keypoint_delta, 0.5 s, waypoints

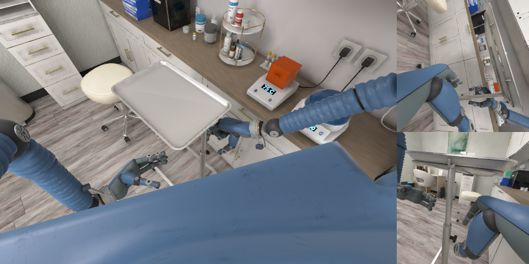R 84 806 466, -46 87 -16, -71 -25 66, 44, tips 26 26 198, 27 123 199, 11 69 115, -18 65 103. L -180 760 312, 99 -12 8, 3 -38 -93, 154, tips 26 17 196, 37 -167 199, 7 -168 200, -22 -169 194. Head -16 56. Camera 1470, 0 83 56, 100 0 0

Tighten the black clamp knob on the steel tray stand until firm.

R520484493488499509484486513t500499500i500500500m500501504r500500504 L500500501
